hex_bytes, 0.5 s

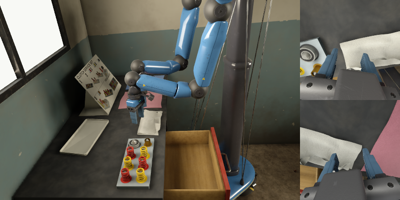R -108 659 1196, 0 100 0, -35 0 94, 58. L -126 660 1032, 0 100 0, 50 0 87, 55. Base. Camera 1545, -5 48 88, 100 9 0

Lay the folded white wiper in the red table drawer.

7C07F986C7FF8024226367D07FC85D7FB7FCBE269B800800800
